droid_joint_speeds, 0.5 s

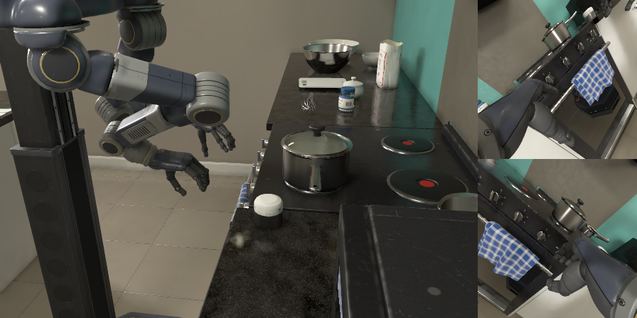R joints -33 66 -133 108 22 -115 152, 240 50 896, 37 6 -93, 91 16 37, 45, tips 15 17 124, 21 77 125, 4 77 125, -13 77 122, -28 79 109. L joints -30 -32 89 75 94 -90 -105, 217 435 839, 37 -21 -91, -78 45 -42, 96, tips 15 12 123, 21 -102 126, 4 -106 125, -12 -107 122, -27 -102 104. Torso joints 663. Camera 549 -954 1436, -16 90 -40, 99 17 -2

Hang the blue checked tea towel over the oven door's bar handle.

done
